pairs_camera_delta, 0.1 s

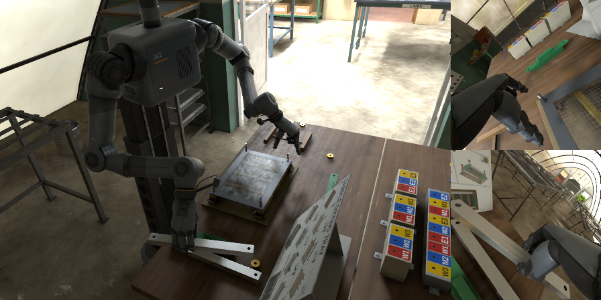R -101 275 981, 6 82 56, -15 57 -81, 22, tips 17 27 123, 25 66 125, 6 65 125, -14 65 121. L 265 -7 1390, 7 82 57, -92 -16 35, 63, tips 17 9 123, 28 -97 126, 6 -44 75, -13 -41 66. Base. Camera 893, -6 -82 -57

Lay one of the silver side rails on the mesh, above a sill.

R: position x=+14 y=-38 z=+38 rotation rx=-0.4 ry=-8.1 rz=-5.0 grip=-15 thumb thumb_x=+3 thumb_y=+32 thumb_z=-12 index index_x=-1 index_y=-18 index_z=-6 middle middle_x=+0 middle_y=-11 middle_z=-4 ring ring_x=+0 ring_y=-4 ring_z=-1 | L: position x=+0 y=+0 z=+0 grip=-1 thumb thumb_x=+0 thumb_y=-1 thumb_z=+0 index index_x=+0 index_y=-4 index_z=-2 middle middle_x=+0 middle_y=+0 middle_z=-1 ring ring_x=+0 ring_y=+0 ring_z=-1 | base forward=+0 left=+0 turn_left=+0.0
